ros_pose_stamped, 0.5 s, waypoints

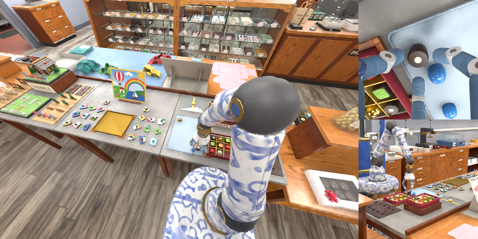R 344 126 40, -1 0 -100, 76 65 -1, 40, tips 0 -28 146, 25 14 146, -24 14 147. Base. Camera 12 169 714, 59 14 -80, 23 -97 0
pose: {position: {x: 0.3437, y: 0.1256, z: 0.0398}, orientation: {x: -0.419, y: -0.908, z: 0.002, w: 0.003}}
gripper: {position: 0.0404}
thumb: {thumb_x: 0.0000, thumb_y: -0.0281, thumb_z: 0.1463}
index: {index_x: 0.0246, index_y: 0.0144, index_z: 0.1464}
middle: {middle_x: -0.0242, middle_y: 0.0141, middle_z: 0.1466}
base: {forward: 0.0000, left: 0.0000, turn_left: 0.000}

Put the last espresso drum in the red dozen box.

pose: {position: {x: 0.3438, y: 0.1253, z: 0.0261}, orientation: {x: -0.411, y: -0.911, z: -0.001, w: 0.002}}
gripper: {position: 0.0314}
thumb: {thumb_x: 0.0000, thumb_y: -0.0241, thumb_z: 0.1463}
index: {index_x: 0.0206, index_y: 0.0124, index_z: 0.1464}
middle: {middle_x: -0.0202, middle_y: 0.0111, middle_z: 0.1465}
base: {forward: 0.0002, left: 0.0000, turn_left: 0.001}
